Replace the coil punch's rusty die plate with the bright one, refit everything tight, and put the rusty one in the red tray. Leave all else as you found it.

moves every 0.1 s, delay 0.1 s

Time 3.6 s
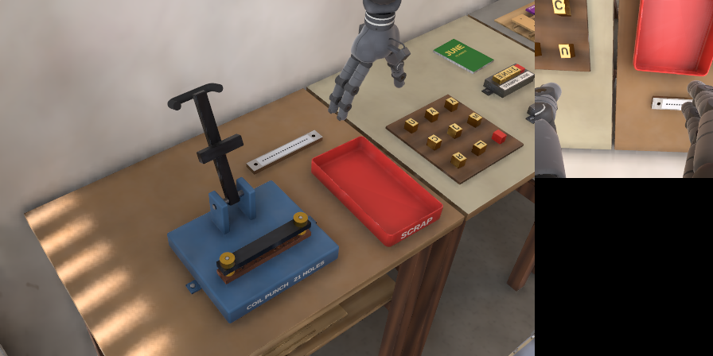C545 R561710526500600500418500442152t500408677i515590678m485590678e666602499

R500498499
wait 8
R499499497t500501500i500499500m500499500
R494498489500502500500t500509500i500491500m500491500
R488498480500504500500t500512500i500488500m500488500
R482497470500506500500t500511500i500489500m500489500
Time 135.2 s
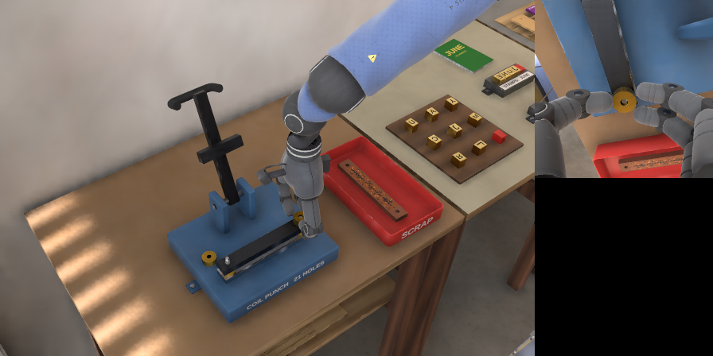C545 R520725446500600500453500588021t500478659i515521660m485521660e612571452

R499499499500516500500i500500499m500501501
R499500499500542500500t500506497i500496498m500496498
R500500500500550500500t500514493i500490495m500490495e502512520
R499499499500551499500t500521488i500484492m500484491
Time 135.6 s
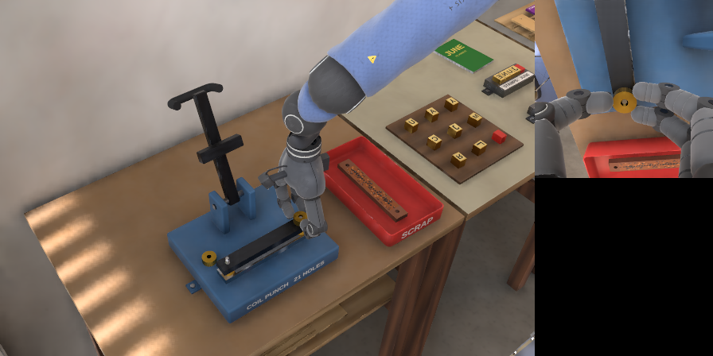C545 R520725446500600500477500597019t500477658i515518659m485519659e613574458

R499499499500551499500m500487493
R499499499500550499500t500520489m500485493e502513518
R499499499500550499500i500484492
R499499499500550500500t500519489m500486493
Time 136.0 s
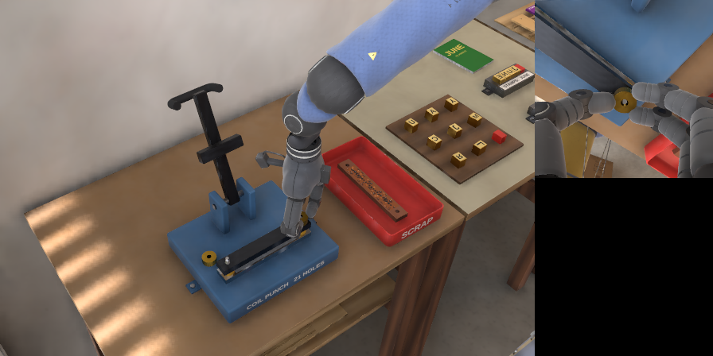C545 R520725446500600500550500587016t500479658i515518659m485518659e614579465

R499499500500550500500t500518489i500485492e502514519
R500499500500550500500t500516490i500485493m500487493
R500500500500551500500t500516491i500486494m500488494e501514517
R500500500500550500500t500515492i500487494
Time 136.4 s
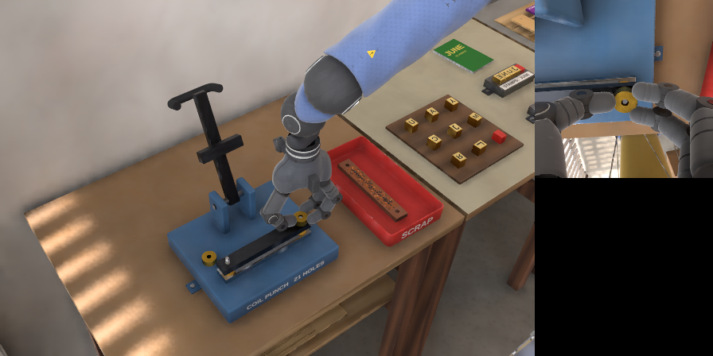C545 R520725446500600501596500530016t500479658i515518660m485518659e614584472

R500500500500550500500t500514492m500489494
R500500500500550500500i500488494e502515517
R500500500500550500500
R500500499500550500500t500513493m500490495e502514515
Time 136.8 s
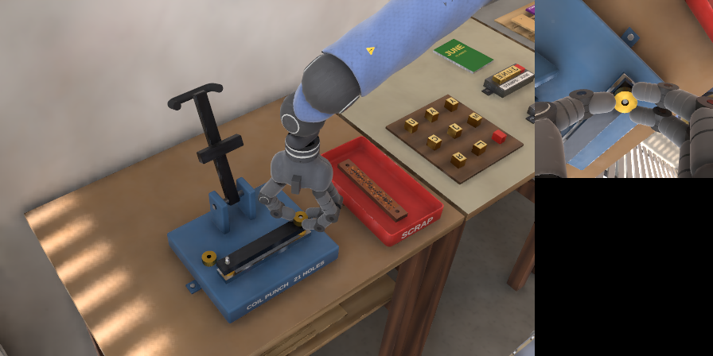C545 R520725446501600500590500457016t500479658i515518660m485518659e615590478

R501500499500550500500
R501500499500550500500e502514514
R501500499501550500500
R501500499501551500500
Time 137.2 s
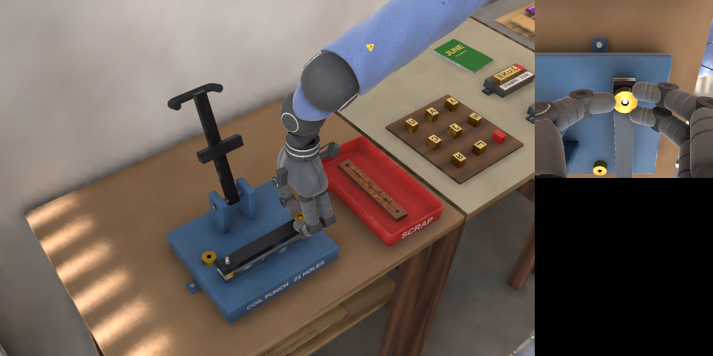C545 R520725446500600499546499411016t500479658i515518660m485518659e615594482

R501500499501550500500e500514512
R501500499501550500500
R500500498501550499500e498512510
R500500498500550499500
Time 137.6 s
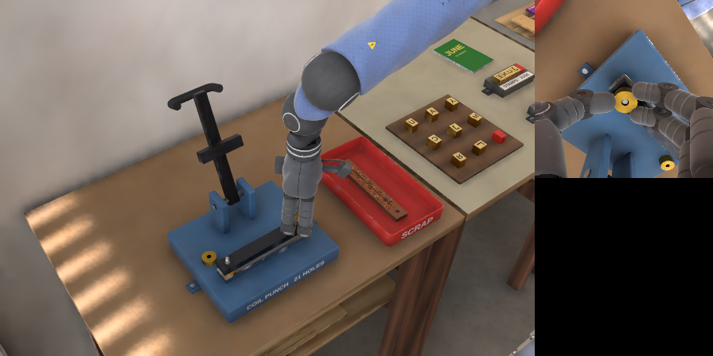C545 R520725446500600500464500407016t500479658i515518660m485518659e615601488

R500500498500549499500e498512509
R500500498501548499500
R500500498501548499500e497512507
R500500498501548499500t500512494i500489495
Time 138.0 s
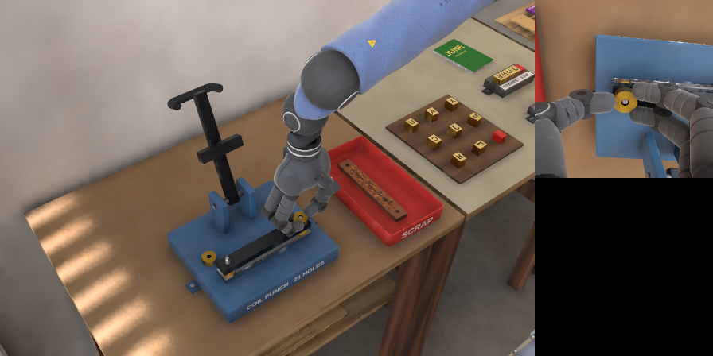C545 R520725446500600500411500455016t500479658i515518660m485518659e615606492

R500500498501548499500t500506497i500494498m500495498e498512508
R500500498500548499500t500499500i500499500m500500501
R500500498500539499500t500498500i500502500m500502500e498509506
R500500499500504499500t500497500i500503500m500503500
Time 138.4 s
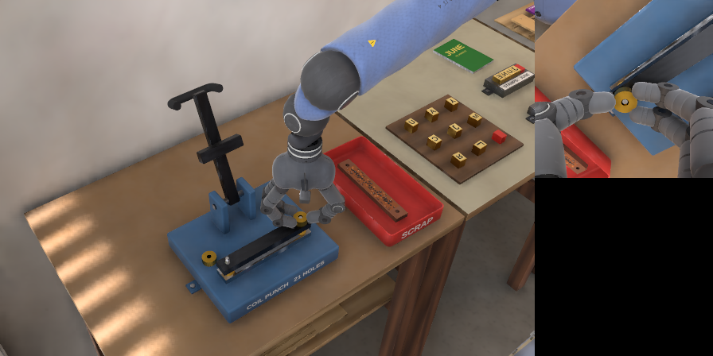C545 R521725446499600500403499523018t500478659i515518660m485518660e615610495

R500500499500470500500t500497500i500505500m500505500
R499499499500454500500t500496500e501490493
R500498499500452500500t500498500i500504500m500503500
R499498498500452501500i500502500m500502500e501488492
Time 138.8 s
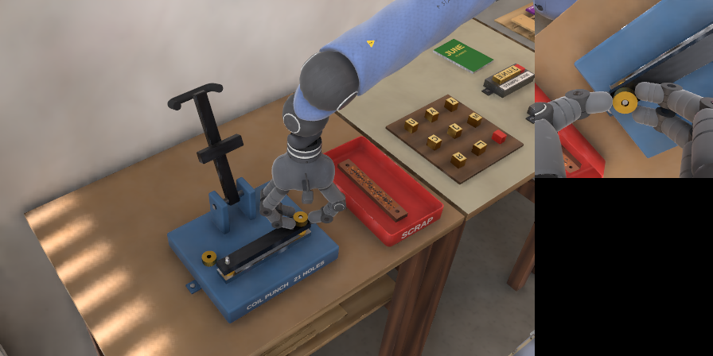C545 R520725446500600500402500482026t500474659i515523660m485522660e615607492

R500499499500452501500
R499499499500452501500m500501500
R500500499500452500500e500490492
R499498499500451500500m500501500
